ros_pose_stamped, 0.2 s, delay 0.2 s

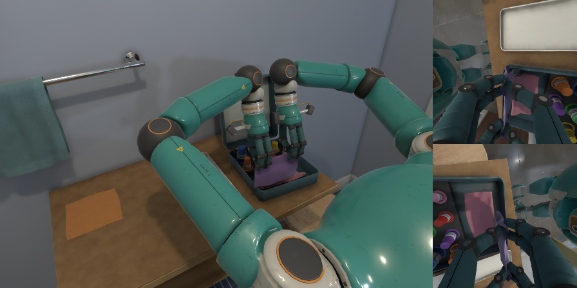R 402 -109 122, -32 6 -95, -92 20 32, 0, tips 0 -7 144, 12 6 146, -12 6 146. L 423 -7 120, -31 6 -95, 93 -21 -31, 0, tips 0 6 143, 12 -7 145, -12 -6 145. Camera -40 427 593, 71 -45 -54, -56 -83 -5
right_pose: {position: {x: 0.4022, y: -0.1093, z: 0.1218}, orientation: {x: 0.618, y: -0.769, z: -0.125, w: 0.104}}
right_gripper: {position: 0.0000}
right_thumb: {thumb_x: 0.0000, thumb_y: -0.0068, thumb_z: 0.1441}
right_index: {index_x: 0.0115, index_y: 0.0060, index_z: 0.1457}
right_middle: {middle_x: -0.0115, middle_y: 0.0061, middle_z: 0.1456}
left_pose: {position: {x: 0.4233, y: -0.0067, z: 0.1205}, orientation: {x: -0.771, y: -0.618, z: 0.102, w: 0.121}}
left_gripper: {position: 0.0000}
left_thumb: {thumb_x: 0.0000, thumb_y: 0.0065, thumb_z: 0.1432}
left_index: {index_x: 0.0115, index_y: -0.0066, index_z: 0.1447}
left_middle: {middle_x: -0.0115, middle_y: -0.0061, middle_z: 0.1454}

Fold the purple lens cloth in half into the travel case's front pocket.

right_pose: {position: {x: 0.3960, y: -0.1446, z: 0.1094}, orientation: {x: 0.614, y: -0.768, z: -0.137, w: 0.118}}
right_thumb: {thumb_x: 0.0000, thumb_y: -0.0030, thumb_z: 0.1426}
right_index: {index_x: 0.0115, index_y: 0.0026, index_z: 0.1445}
right_middle: {middle_x: -0.0115, middle_y: 0.0026, middle_z: 0.1443}
left_pose: {position: {x: 0.4169, y: -0.0418, z: 0.1084}, orientation: {x: -0.768, y: -0.616, z: 0.113, w: 0.135}}
left_gripper: {position: 0.0005}
left_thumb: {thumb_x: 0.0000, thumb_y: 0.0036, thumb_z: 0.1420}
left_index: {index_x: 0.0115, index_y: -0.0054, index_z: 0.1444}
left_middle: {middle_x: -0.0115, middle_y: -0.0033, middle_z: 0.1443}
